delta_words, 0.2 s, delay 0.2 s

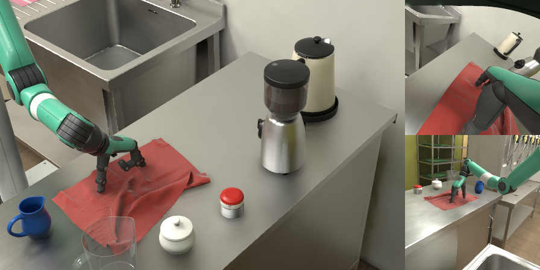R -264 1110 1260, 0 100 0, 72 0 70, 87, tips 22 -15 151, 22 130 152, 9 54 92. Camera 2027, -2 61 79, 100 4 0

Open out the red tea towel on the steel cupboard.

R right 4 up 4 away 10 tipaway 0 close 5t500503501i500496502m500499500
